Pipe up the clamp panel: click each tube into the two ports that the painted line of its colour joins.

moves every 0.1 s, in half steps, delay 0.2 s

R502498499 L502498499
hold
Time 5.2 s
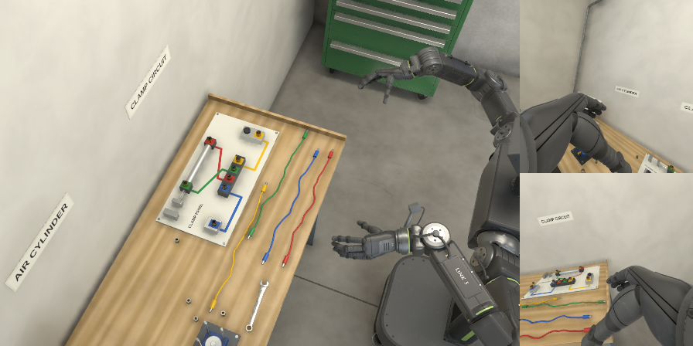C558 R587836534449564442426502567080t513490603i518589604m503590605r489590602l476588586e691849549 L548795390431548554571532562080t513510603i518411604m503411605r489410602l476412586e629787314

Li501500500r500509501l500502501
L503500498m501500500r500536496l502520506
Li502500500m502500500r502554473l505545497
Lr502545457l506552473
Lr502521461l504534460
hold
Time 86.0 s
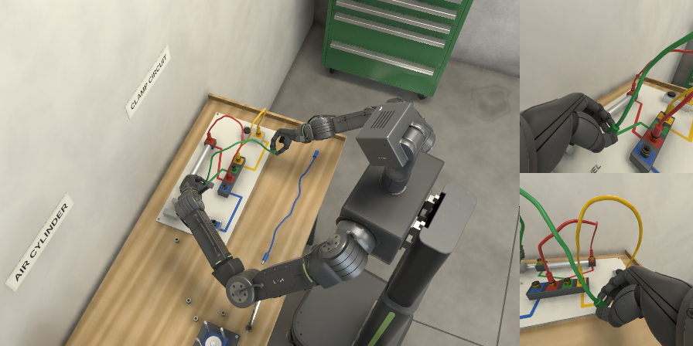C558 R506874505451580464441501581008t511527604i520548605m505548605r491536547l482535543e614854527 L446874473545579542568500427007t513472604i520451605m506452605r491464547l482465543e486853375

hold
hold
hold
hold
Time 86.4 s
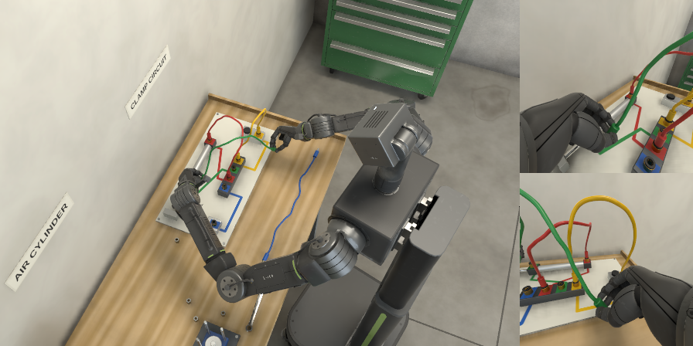C558 R507874507450579465444501583008t511527604i520548605m505548605r491536547l482535543e614854525 L445873477546579541566500425007t513472604i520451605m506452605r491464547l482465543e479853378

Lt501482493i499509497
hold
hold
hold
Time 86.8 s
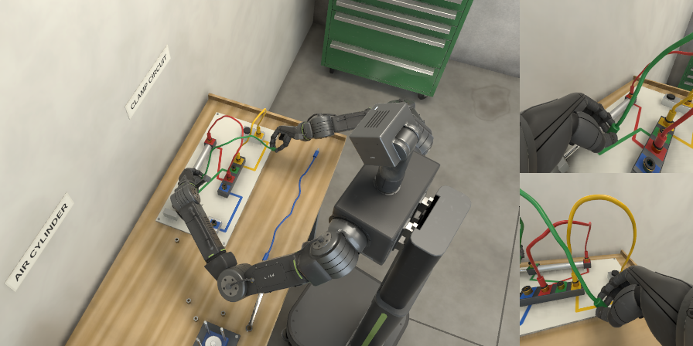C558 R506874507450579465444501583008t511527604i520548605m505548605r491536547l482535543e613854525 L445873477546579541566500425007t512472604i520451605m506452605r491464547l482465543e479853379

hold
hold
R498498497499502503500 L499498498503498498500
R493498493497506507500 L496498498507498496500
R484498487494512513500 L490498499509494492500
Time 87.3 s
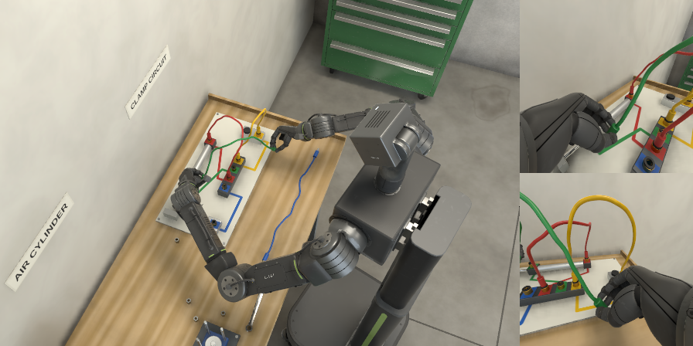C558 R507874507450579465444501583008t511527604i520548605m505548605r491536547l482535543e613854525 L445873477546579541566500425007t512472604i520451605m506452605r491464547l482465543e479853379

R474498483493516519500 L484498498514492488500
R467500479492520524500 L478498500518490483500
R460500476492524527500 L476500500523490480500
R459498475490526531500 L476500500524488479500
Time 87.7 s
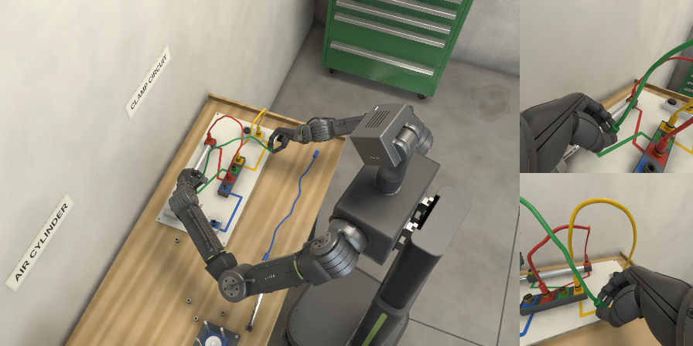C558 R504874506442575466449499586008t511527604i520548605m505548605r491536547l482535543e612858522 L443873477549574546568501427007t512472604i520451605m506452605r491464547l482465543e480854379

R458498473491528533500 L476502500524488479500
R458498473491528533500 L476500500524486479500
R458498473490528531500e465552420 L477500501524486479500
R458500473490528531500e461544417 L476500500524486479500
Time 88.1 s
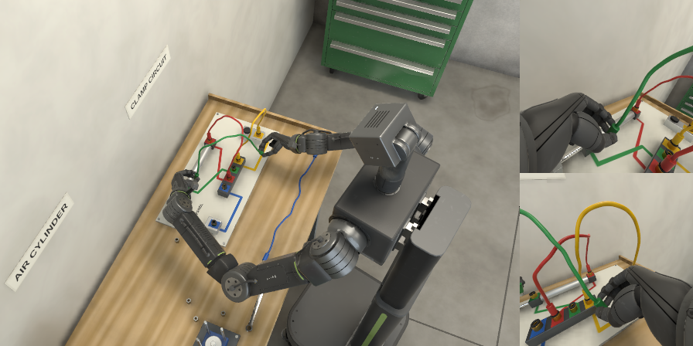C558 R494873501423559474466496594008t512527604i520548605m505548605r491536547l482535543e606871507 L438873478554558561574502433007t512472604i520451605m506452605r491464547l482465543e482857381

R458500473490528531500 L475500502524488479500
R455502472491528530500 L475504502523488480500
R452506472493530529500e449526416 L476506504521486481500
R453510474495532525500e442516431 L478510503517486486500
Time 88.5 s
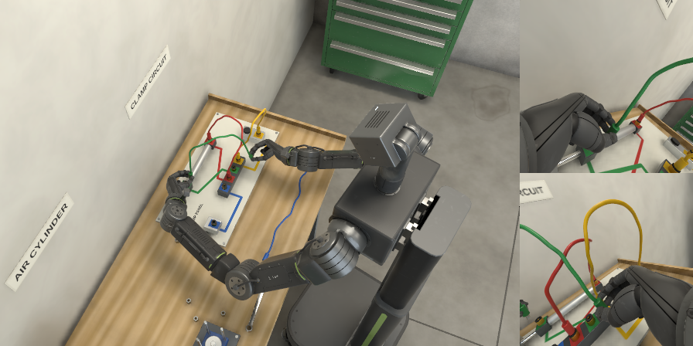C558 R487873498411543484481498598008t512527604i520548605m505548605r491536547l482535543e601877495 L434872478556542572579501438007t512472604i520451605m506452605r491464547l482465543e484858383

R458510477499534520500e438508436 L479512502515488490500
R465512487499536513500e439504438 L485514503510490493500
R472514497501534509500 L492514503507494496500
R480514506501530504500 L498512501
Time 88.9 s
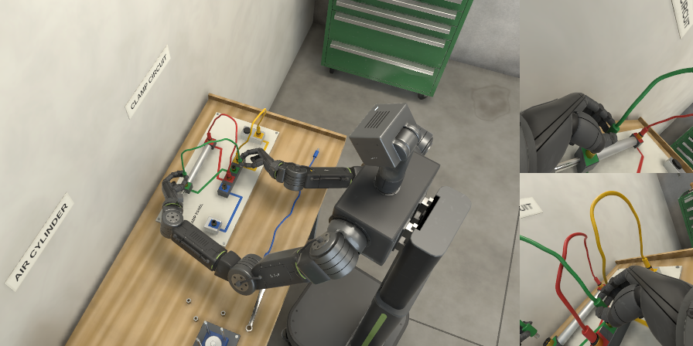C558 R478874494404528501501500600008t512527604i520548605m505548605r491536547l482535543e591881481 L429874479553528580583500445007t512472604i520451605m506452605r491464547l482465543e486860388

R486512512501524502500 L502512499
R493510512500516500500 L503508501
R496506508500510500500 L503506501
R499504506 L503502501
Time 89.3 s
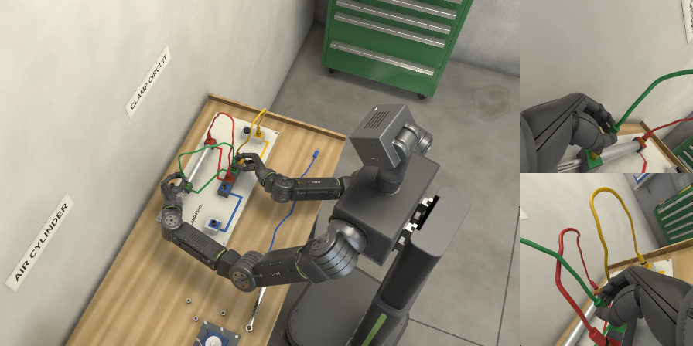C558 R473876495405524519520500598008t512527604i520548605m505548605r491536547l482535543e583881473 L427877479551524582585500447007t512472604i520451605m506452605r491464547l482465543e487860390

hold
hold
hold
hold
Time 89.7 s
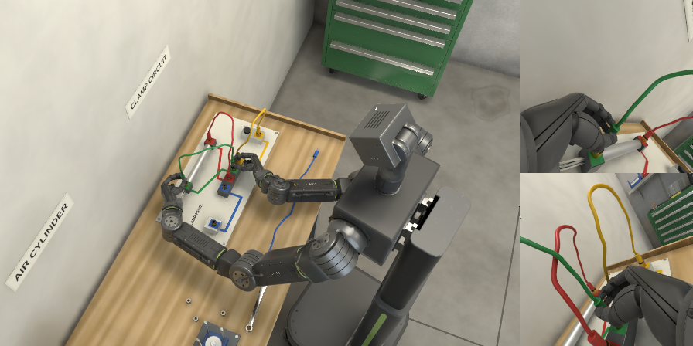C558 R472878496406524524524500597008t512527604i520548605m505548605r491536547l482535543e581880472 L427878479551524582585500447007t512472604i520451605m506452605r491464547l482465543e487860390

hold
R504496502 L506498501
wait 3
R503502501498500501500 L504500502498500501500
R504504502 L506502501497500502500
R502506503496500501500 L506504501495500503500
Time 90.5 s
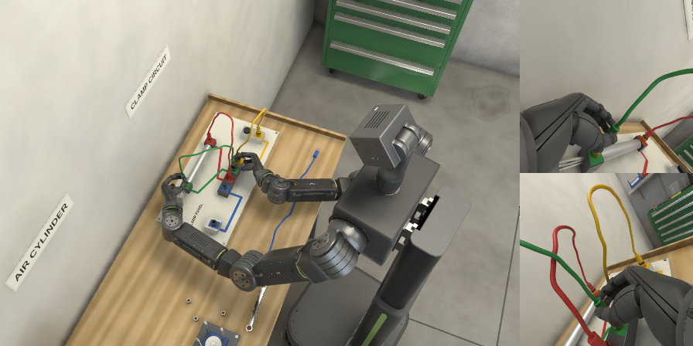C558 R472878496406524523524500597008t512527604i520548605m505548605r491536547l482535543e581880472 L427878479551524582585500447007t512472604i520451605m506452605r491464547l482465543e487860390

R503508505496500501500 L506508501493500504500t502483494
R502512503497500502500 L506510501
R504512502 L503512501
R503510501 L503510501
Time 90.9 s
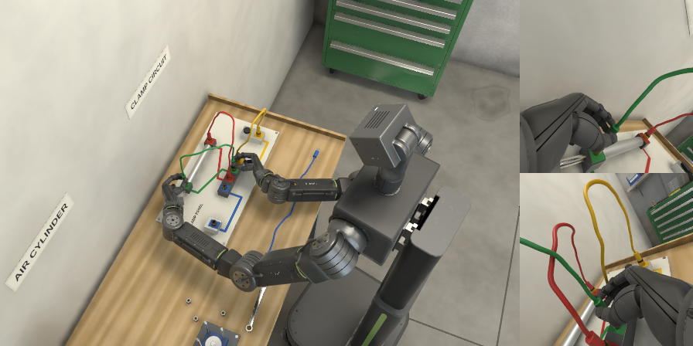C558 R472879497406524523524502597008t512527604i520548605m505548605r491536547l482535543e581880472 L428879480551528581585500447007t512472604i520451605m506452605r491464547l482465543e487861390

R503508501 L503506501
hold
hold
hold
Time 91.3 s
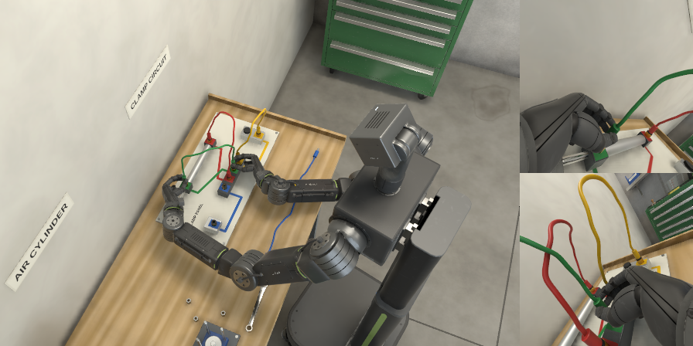C558 R472881497405523523524502597008t512527604i520548605m505548605r491536547l482535543e581880472 L428881480551528581585500447007t513472604i520451605m506452605r491464547l482465543e487860391

R500506500499500498500t502521492i498489495m500491496 L504506502t502479492i498510496m499511494
R500510500t503527488i497486494m500488494 L504510502501500497500t503473488i497513495m499514492
R500514500498500497500 L506514501502500496500t503472487i497514494
R500518500t502522491i498488495m499490495 L506518501502500496500t502478491i498511496m499511494
